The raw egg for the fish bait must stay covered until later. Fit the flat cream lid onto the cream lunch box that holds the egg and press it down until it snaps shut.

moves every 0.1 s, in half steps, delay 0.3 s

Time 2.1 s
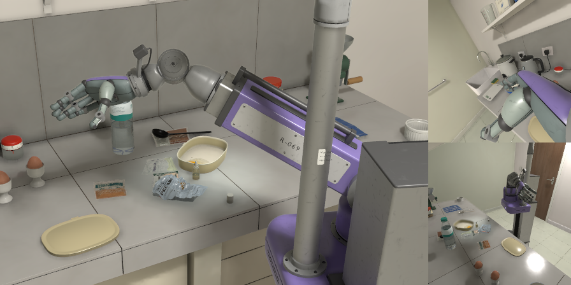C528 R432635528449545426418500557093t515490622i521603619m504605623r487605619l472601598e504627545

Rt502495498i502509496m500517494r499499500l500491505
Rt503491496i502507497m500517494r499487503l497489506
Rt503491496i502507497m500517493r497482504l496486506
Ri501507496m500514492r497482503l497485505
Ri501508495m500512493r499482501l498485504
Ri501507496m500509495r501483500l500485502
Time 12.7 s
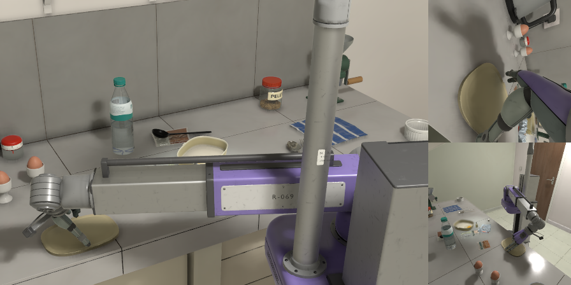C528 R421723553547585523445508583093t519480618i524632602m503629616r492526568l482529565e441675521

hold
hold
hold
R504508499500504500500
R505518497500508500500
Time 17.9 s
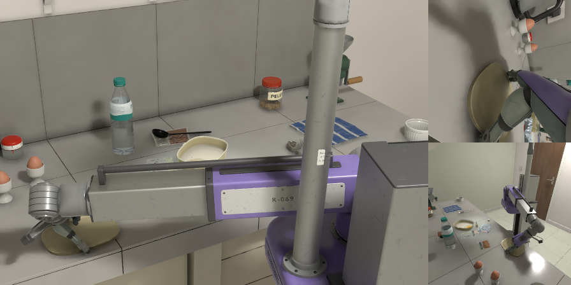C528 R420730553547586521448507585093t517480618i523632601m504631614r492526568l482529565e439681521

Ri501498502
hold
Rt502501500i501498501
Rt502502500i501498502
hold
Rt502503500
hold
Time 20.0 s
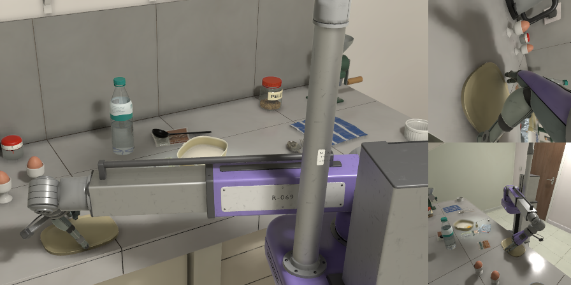C528 R420725553547586521448507585093t518481618i524629604m504626617r492526568l482529565e439676521

hold
hold
R500484500500504500500
R498470498500508500500
R500474498
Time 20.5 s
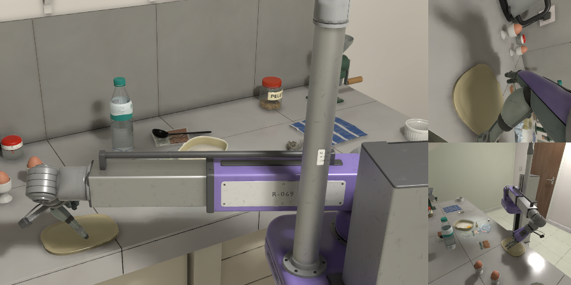C528 R420719553547586521448507585093t518480618i524628605m504626618r492526568l482529565e439671521

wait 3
Rt500499500
Rt500495499i499501499m500501498r499501508l502501501
Rt496488495i499503496m500505494r497518533l499507518
Rt497486490i498501496m500506488r494559547l493536537
Rt498488488i498503494m501502490r497590528l487573527
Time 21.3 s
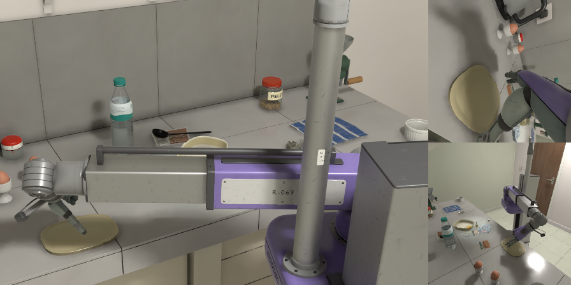C528 R420715552548586520451507587093t518480618i524628605m504626618r492526568l482529565e438668521

Rt498492491i499501497m500504492r499582502l488583497
Rt500495494m500502495r498548487l492558480
Ri500499500r500518491l498527479
Rt501499499r500510493l500510488
Rt505502506r499495505l500493507
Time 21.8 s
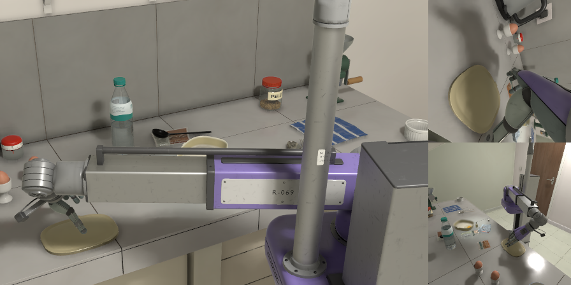C528 R420715552548586520451507587093t515464607i521631599m504631606r488609612l470596600e438668521

Rr498485508l499494508
Rt500504506r497485509l496494507
Rt498505504r496484507l494491508
Rt498505504r496484505l494490508
Rt500505503r498483505l495487509
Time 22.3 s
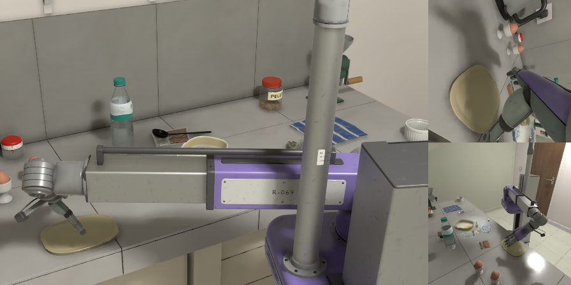C528 R420715552548586520451507587093t519465611i521630599m504632603r487622607l467616586e438668521

Rr500483503l496486508
Rt500499499r501484502l499486507
Rr502484501l502487506
Rr502484499l504487505
Rt500501501r502484498l505487504
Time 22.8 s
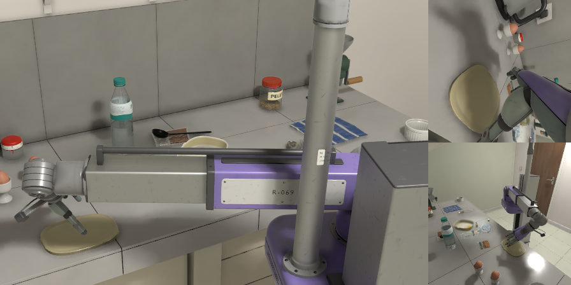C528 R420715552548586520451507587093t517473616i521630599m504632603r482596616l459601598e438668521

Rt500502501r502484497l505487503
Rt500502501r502485496l506487502
Rt500501500r502485495l506487501
R502506502497502504500t500502500r502486494l505487500
R501514504493504509500t501502500r502487493l505487499
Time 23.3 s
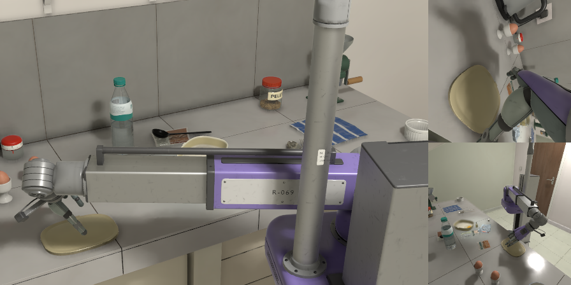C528 R420715552548586520451507587093t517474617i521630599m504632603r485571615l464580606e438668521

R501524506486504516500t501504500r502487492l505487498
R501530506483504522500r502488491l505488497
R503528506483504520500r501489490l505488496
R503522506488504516500r501490490l505488495
R501512504493504509500r501491489l505489494
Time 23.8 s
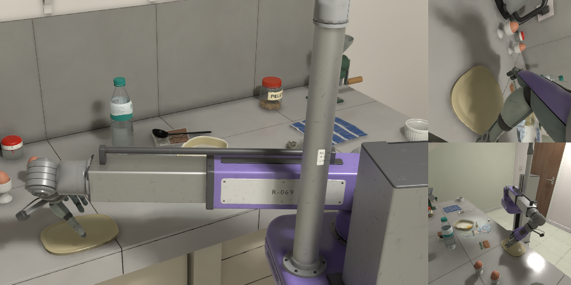C528 R420718553543589515453509588093t518478618i521630599m504632603r489548606l472560606e440669523

Rr501492489l505489493
Rr501493488l504489492
Rr501494488l504491493
Rr501495488l503494494
R502504500501498504500r501497490l502497496
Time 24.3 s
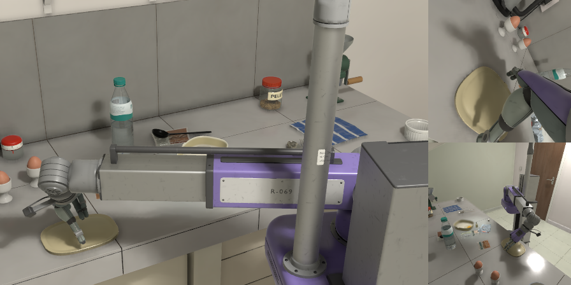C528 R420723553534594505454512588093t518480618i521630599m504632603r490532590l479541598e444671528

R504514499503498508500r500499492l501499497
R506522497503498508500r500501494l501499497
R505524497505498507500r500501496l501499496
R502520498505500505500l501499496
R500516500l501499496
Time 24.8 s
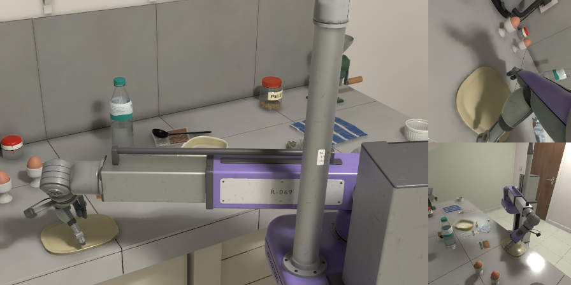C528 R420724553531595506453510588093t518480618i521630599m504632603r492525572l483531590e446672527

R499510504l501499495
R499506506498500500500l501498495
R499504506494500497500l501499495
R499504504492500497500l501499495
R500504502492500497500t501501501l501499495
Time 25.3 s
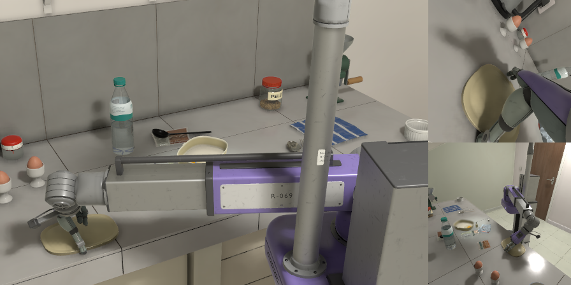C528 R420729553528596509453505588093t518480618i521630599m504632603r492526568l483530584e447677526

R502504500494500497500t505501501l501499495
R502504500496500497500l501500495
R502502500t505502500l501500495
Rt505502499l501500495
Rl502500495
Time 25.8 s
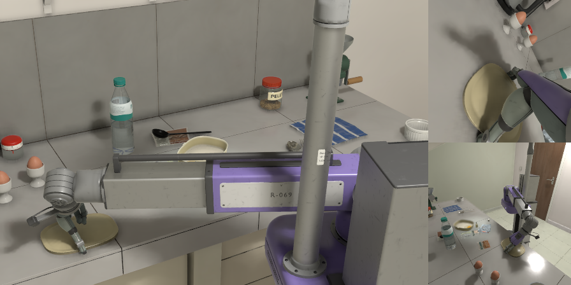C528 R419731553530595504453511588093t518480618i521631599m504632603r492526568l483528577e446677528

Rt505502500l502500495
Rt505501501l502500495
Rt505502502l501501495
Rt507503502l501501496
Rl501501496
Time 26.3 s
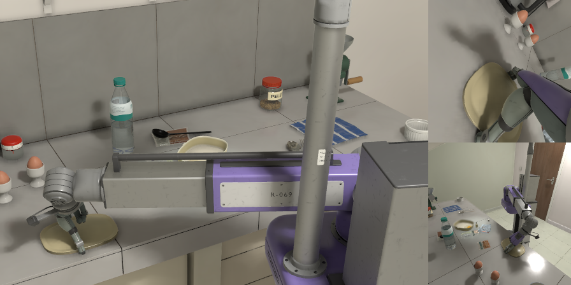C528 R420731553531595503453513587093t521481617i521631598m504633603r492526567l482528570e446677529

Rt506503501
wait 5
R502502500
R502500500
R502498500
Rt506502500
R500496500t509502500
R500494500t510502500
R502490502
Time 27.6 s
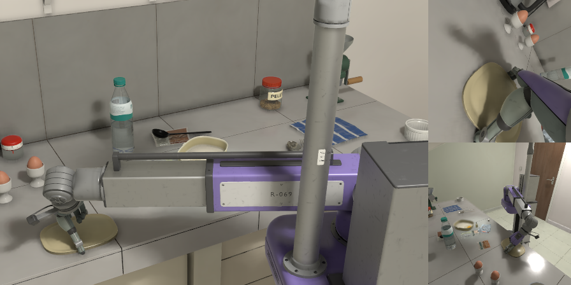C528 R420730553531595503453513587093t523482619i521631598m504633603r492526568l482529565e445676529

R502488502i501499501
Rt510501499i500499501
Rt509500498
R502498500
hold
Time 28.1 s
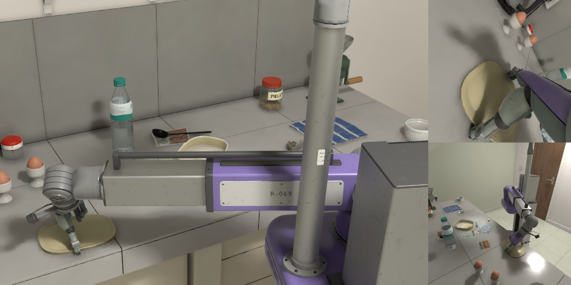C528 R420729553531595503453512587093t533483619i522631599m504633603r492526568l482529565e446675529

hold
R502488500
R502480500
R502482500
hold
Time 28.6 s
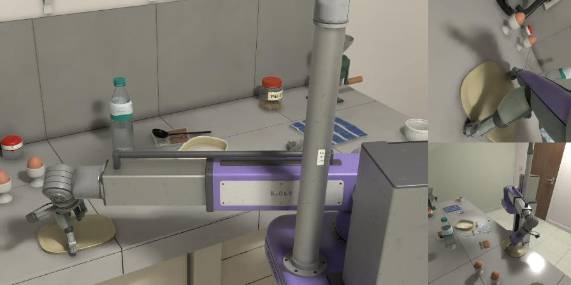C528 R420728553531595504453512587093t542483617i521630599m504633603r492526568l482529565e446675529

hold
R502498500
hold
Rt478498502
Rt476497501
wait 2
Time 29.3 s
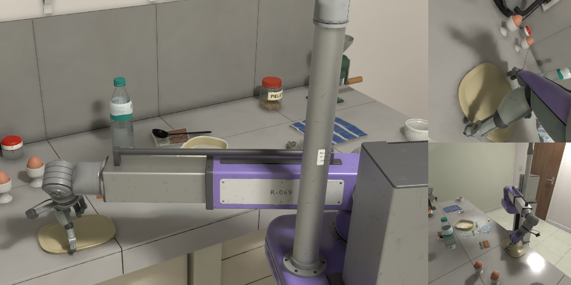C528 R420726553531595504453512587093t542483617i521630599m504633603r492526568l482529565e446673529

hold
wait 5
R496500499506512503500
R490502499509520505500
R490508497509518505500
R496514497508508503500
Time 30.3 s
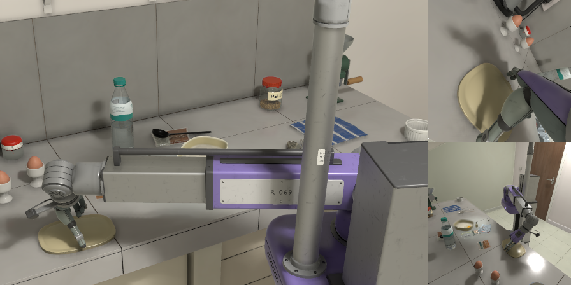C528 R420726553531595504453512587093t518480618i521630599m504633603r492526568l482529565e446673528

R502516500
R502512502
R501506504498500500500
R499504506496500497500
R499504504494500497500
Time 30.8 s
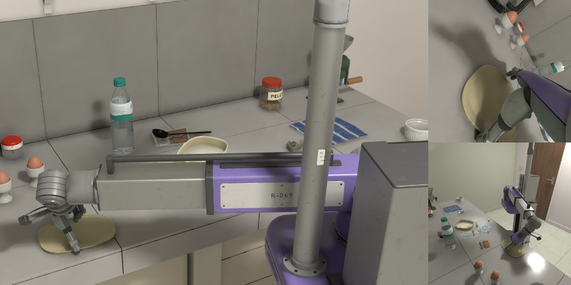C528 R418728553529596507462505592093t518480618i521630599m504633603r492526568l482529565e443676525

R500504502492500497500t499501500
hold
Rt500502500
R502500502
Rt501501500
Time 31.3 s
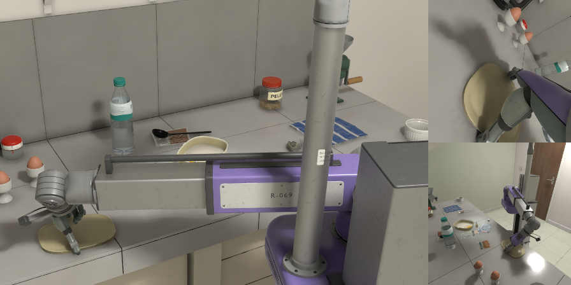C528 R418730553530595503462509592093t518480618i521630599m504633603r492526568l482529565e442677527

Rt503499500
Rt503498500
R502500500498500500500t502499500
R502502500496500499500t502499500
hold
Rt502500501
Rt502501501
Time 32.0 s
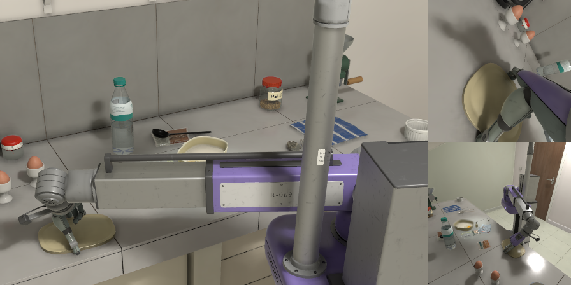C528 R418730553531595501462511592093t519480618i521630599m504633603r492526568l482529565e441677528

Rt502502501
Rt501501500
Ri503499502m500499502
hold
Rt502501500m500499502
Rm500499502
Rm499499502
Rt502502500m499498502
Rm499497502
Rt502502500i501498501
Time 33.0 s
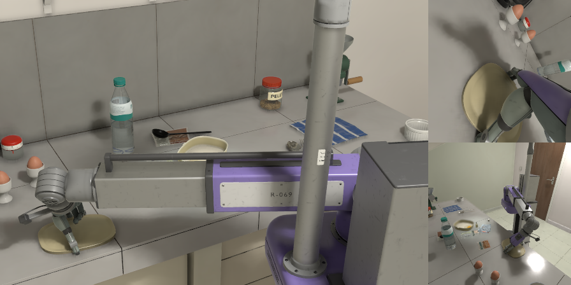C528 R418730553531595501462511592093t520480618i523631600m504632605r492526568l482529565e441677529

hold
hold
R502500500t497499500
Rt496500500
R502498500
R502496500t500500501
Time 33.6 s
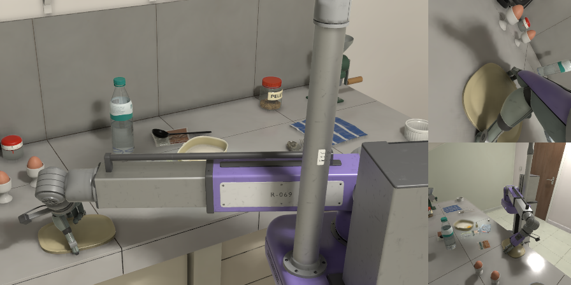C528 R418730553531595501462511592093t521481618i523630600m503632606r492526568l482529565e441677529

R502494500t502500501
R502494500t501501501
R502492500t499502500i501499501m499498501
R502492500t499501500
R500490502t500501500m499498502
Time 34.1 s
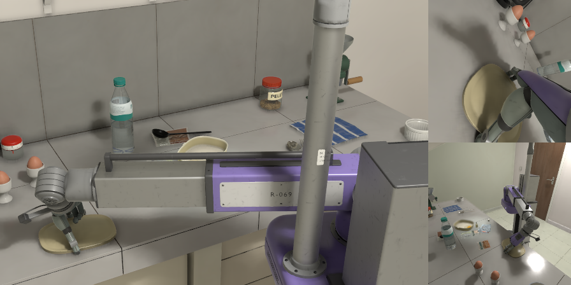C528 R418730553531595501462512592093t519479618i524629600m503630607r492526568l482529565e441676528

R500488502t501501500i501499501
R502490500
Ri501499501m500499501
R502498500t501499500
Rt502499500
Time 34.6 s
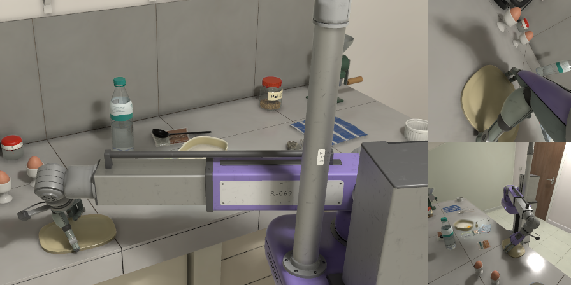C528 R418728553531595501462512592093t519481618i525629601m502628608r492526568l482529565e441675529

hold
R502494500
R502488500t501500500
R504480501503498496500
R506474503507496491500
R506478503510496489500
R504486501
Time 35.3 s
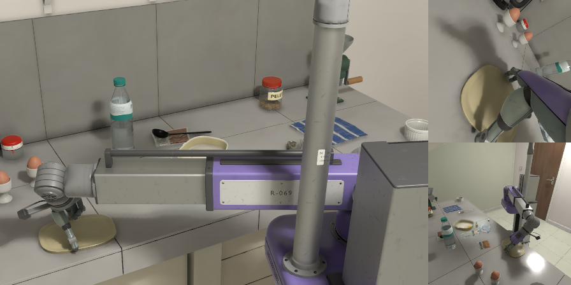C528 R418727553531595501462512592093t522480618i526628602m502628609r492526568l482529565e441674529

hold
hold
hold
Rt495495498i496492506m502494503r497522538l496522533
Rt496491494i496496503m502497500r495567550l490566536
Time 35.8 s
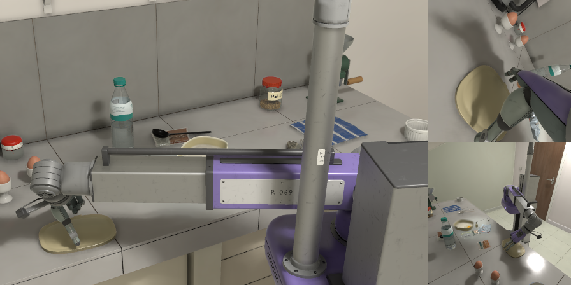C528 R419723554536593506461509592093t522480618i526628602m502628609r492526568l482529565e440672527

Rt495488490i496501499m502502497r495599527l487588511
Rt496489490i499508493m501508492r498584496l490574482
Rt499490492l496536476
Rr501515490l501510490
Rt501498497r501505496l501504494
hold
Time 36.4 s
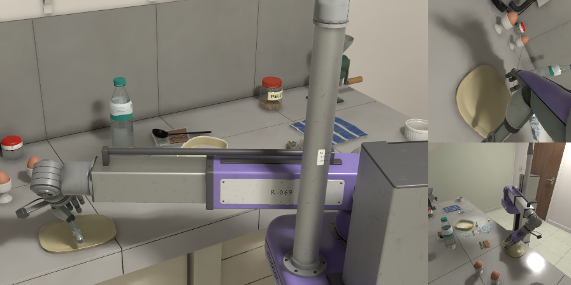C528 R419723554536593506461509592093t512471613i521627603m504628607r487617610l469612590e440672527

hold
Rt505502506r498495506l497491511
Rr498493507l498493509
Rt501503505r498485509l499494508
Rt498505504r498485509l498494506
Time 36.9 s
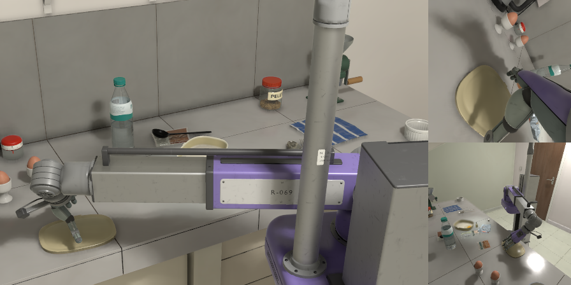C528 R419723554536593506461509592093t515463605i522631599m504632603r488632600l468624577e440672527

Rt498505504r495484508l495489509
Rr496484506l494490508
Rt500502501r498483505l496486509
Rt500501500r501483504l496486508
Rr502483502l499486507
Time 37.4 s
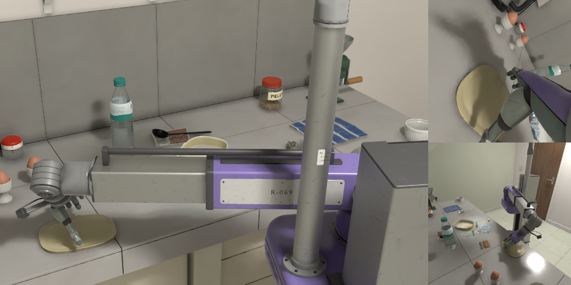C528 R419723554536593506461509592093t517470615i522631599m504632603r484613613l464612591e440672527

Rt500501500r502483501l502487505
Rr502484500l505487504
Rt500501500r502484499l505487503
Rt500503501r502484497l505487502
R502498500502500500500t500504501r502484496l506487501
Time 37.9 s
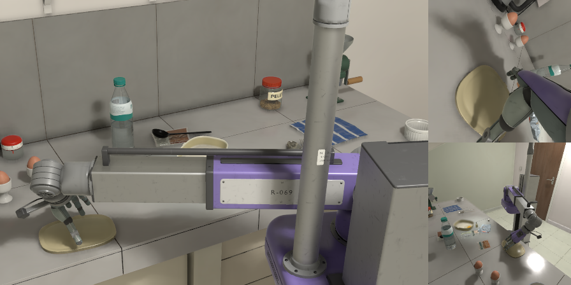C528 R419723554536593506461509592093t517474617i522631599m504632603r483586619l459591603e440672527

R502500500504500501500t501504501r502485495l506487500
R502500498504500501500t501503500r502485494l506487499
R502504500r502486493l505487498
R502506500t500501500r502487492l505488497
R502506502r502488491l505488496
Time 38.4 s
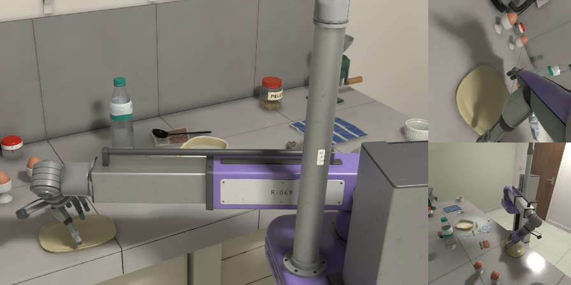C528 R419723554536593507461508592093t518478618i522631599m504632603r486561615l468570606e440672526

R502506500r502488490l505488495
R502506500r502489490l504489494
R502506500r501490489l504489493
R502506500r501491488l504490493
R502504500r501492488l504490492
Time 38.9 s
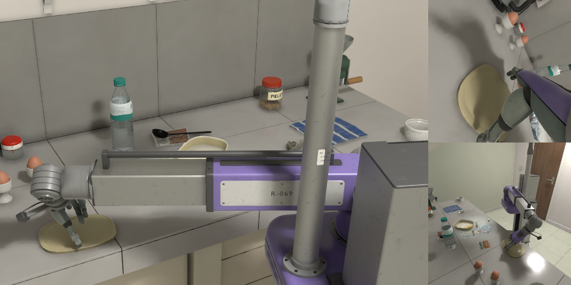C528 R419725554536593508461507592093t518480618i522631599m504632603r490540602l476550601e440673526

Rr501493488l504491491
Rr501496490l504493492
Rr500498492l503495493
Rr500500494l503497494
R502500502500500502500r500501497l502499497
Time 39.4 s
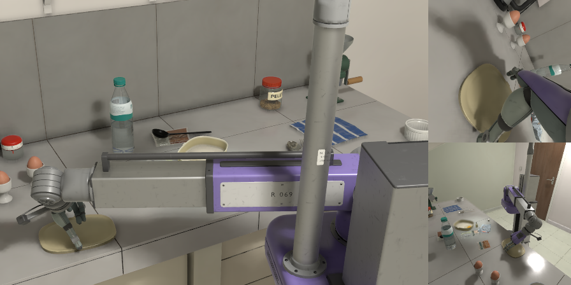C528 R419726553536593508461507592093t518480618i522631599m504632603r492526584l481534590e440675526

R502506502499498510500r500501498l502500497
R502514500496498518500r500501498l502500497
R502514500496498516500r499501498
R502510502r499501498l502499497
R499506504498500502500r499501498l501499497
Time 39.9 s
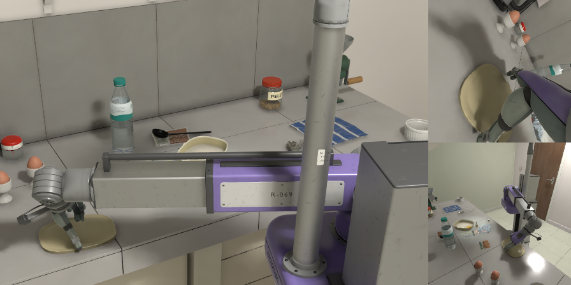C528 R419727554534594508461507592093t518480618i522631599m504632603r492524574l482529583e441675526

R499504506r500501497
R499504504496500497500l502500497
R502504502494500497500l502500497
R502502502494500497500
R502502502t502501500l501500497
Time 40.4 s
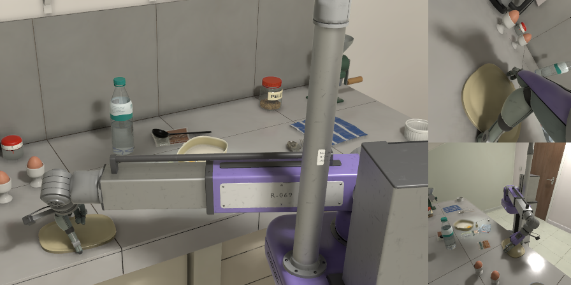C528 R418730554527596505460507591093t518480618i522631599m504632603r492526569l482528579e444677527

Rt503501500
Rt503501501l501500497
Rl501500497
Rl502500497
Rl502500497
Ri502498503m500498503l502500497
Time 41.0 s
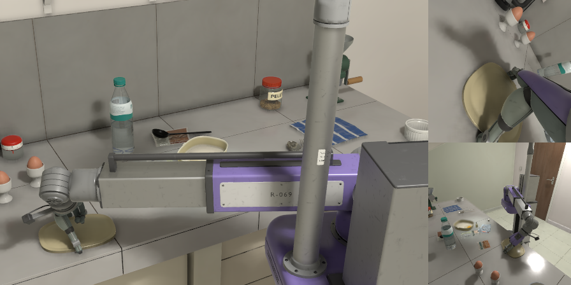C528 R418730554529596502460510591093t519480618i522631599m504632603r492526567l483528575e443677529

Rt503501499l501500497
Ri502498503m499496504l501500497
Rt503502500i502498503m498497504l501500497
Rt503502500i504497503m497498503l502500497
Ri505492505m499492504l502500497
Ri504492505l502500497
Rt503500500
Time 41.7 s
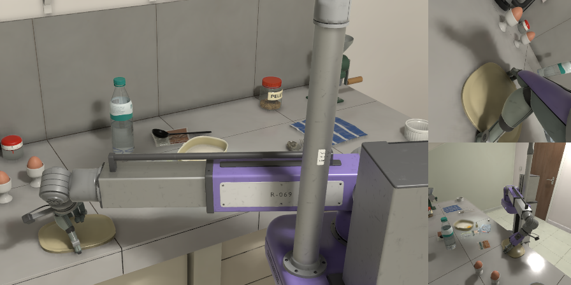C528 R418730554529596502459510591093t520480617i524631601m503630607r492526567l482528571e443677529

Rt503499501i502494505l502500497
Rt503498501i501494505m500494503
hold
Rt498503501l501501498
Rt494502500
Rl501501498
R502500500t494504501l502501497
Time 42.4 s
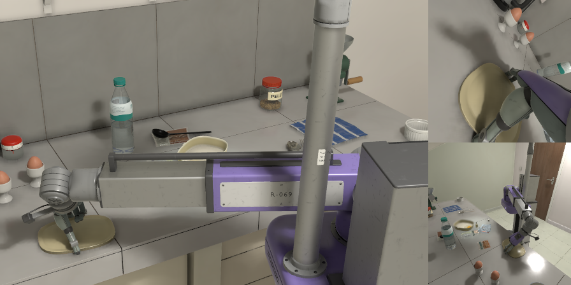C528 R418730554529596503460510591093t524476618i526628603m503626609r492526567l482528568e443677529

R502498500500500500500t497504501
R502496500
R504494499502500500500t498504500
hold
R502492500502500500500
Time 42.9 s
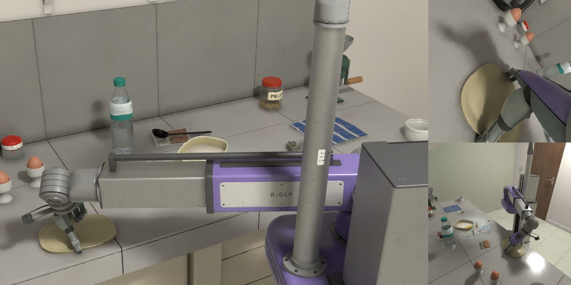C528 R418730554528596503460509591093t518478617i526627604m503626609r492526567l482529566e444677529

hold
R500494500
R502496500t491501500
Rt491500500m500498501
Rt491500500
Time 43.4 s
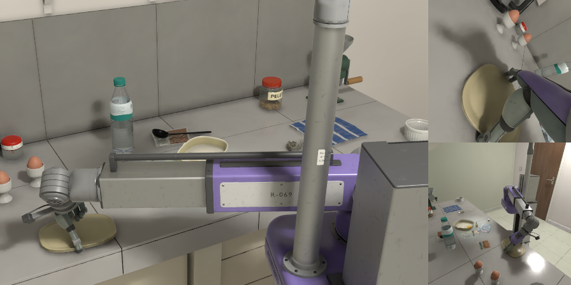C528 R418729554528596505460507591093t517481617i527627604m503625609r492526567l482529566e444676528

Rt491500499m500498501
Rt495501500m500495502l502500498
Rt501501500i501497502m499495502
R502498500t505500501i502496503
R502490500i503496502m500496501
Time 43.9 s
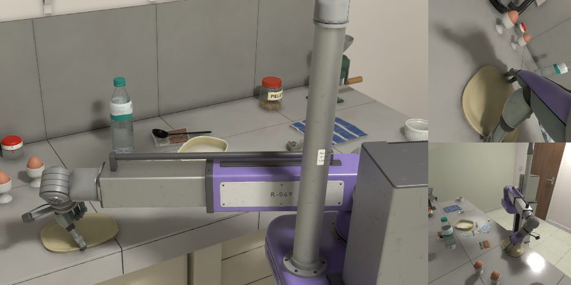C528 R418728554528596505460507591093t505481617i527625605m503622610r492526567l482529566e444676528

R502482500498498500500i503495502m500497501
R504472501498490500500i502496502m500498501
R506470503496486499500
hold
R502492502498496500500
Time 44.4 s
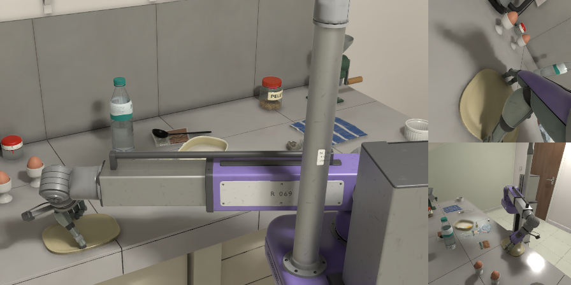C528 R418727554528596505459508591093t508481618i530620608m502616612r492526567l482529565e444674528

hold
hold
Rt502500499i496499501m502500502r499501510l501502507
R502498500t508495498i493500500m502504501r496531545l494530536
Rt507492496i493504497m502507497r494580546l490575530
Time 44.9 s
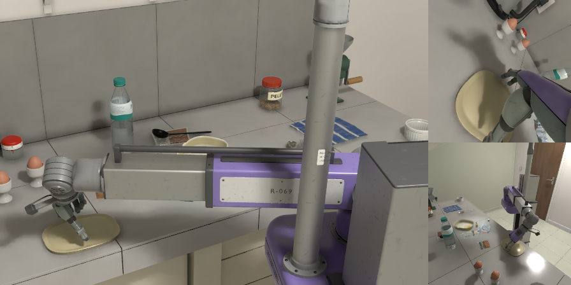C528 R419723554528596505453509588093t508481618i531618610m502616613r492526568l482529565e446671529

Rt509489492i494508494m501509494r495595522l488583509
Rt503489491i497510491m500507494r499574491l492562484
Rt501490491i498508492m500510492r501535483l497528480
Rt497493494i500506495r501513490l499513486
Rt501496497i500503497r500506495l500507491
